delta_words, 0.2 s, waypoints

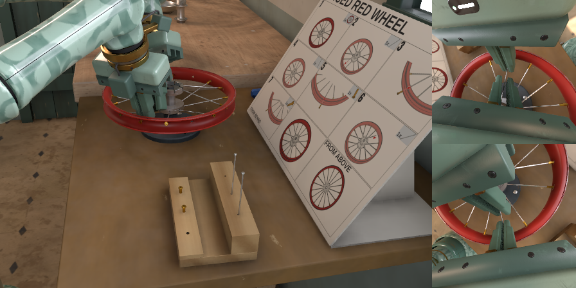R -110 331 669, 12 94 32, 94 0 -35, 3. L -96 328 703, 15 85 -51, -83 39 39, 10. Base. Camera 406, 2 50 87, 100 -3 0

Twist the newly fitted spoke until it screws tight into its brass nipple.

R near 1 close 3 L left 1 down 1 tipaway 10 ccw 6 tipleft 27 B500500500
